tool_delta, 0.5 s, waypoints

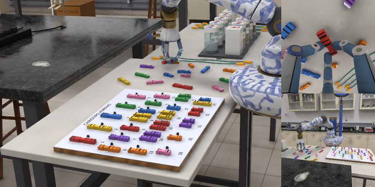R 101 610 2017, 1 100 1, 41 -1 91, 19, tips 0 -17 146, 15 9 146, -15 8 145. Base. Camera 1506, -2 35 93, 100 5 0

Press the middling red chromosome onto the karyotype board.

R481380474500500454485t500502499i495498498m503499499 B500500500
